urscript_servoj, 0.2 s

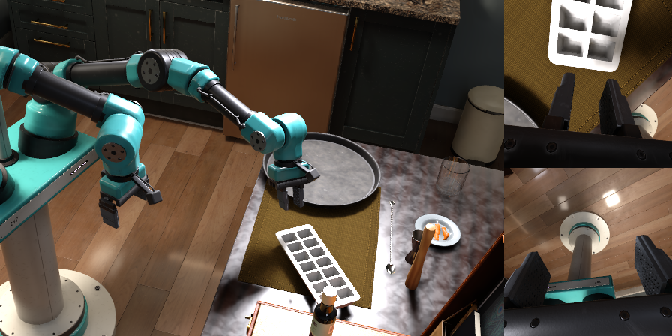R joints -13 24 93 -19 67 24, 609 -235 220, 1 4 -100, -5 -100 -4, 94. L joints -13 63 41 -8 59 -27, 879 94 109, 31 -28 -91, -65 -76 1, 30. Camera 1289 -1102 1230, -31 71 -63, 89 46 7
servoj([-0.2349, 0.4264, 1.6296, -0.3280, 1.1708, 0.4268]) # right
rq_move(1) # right
servoj([-0.2333, 1.0931, 0.7219, -0.1428, 1.0316, -0.4709]) # left
rq_move(174) # left

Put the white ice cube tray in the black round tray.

servoj([-0.2031, 0.4022, 1.6362, -0.3583, 1.2024, 0.3591]) # right
servoj([-0.2313, 1.0893, 0.7298, -0.1388, 1.0192, -0.4749]) # left
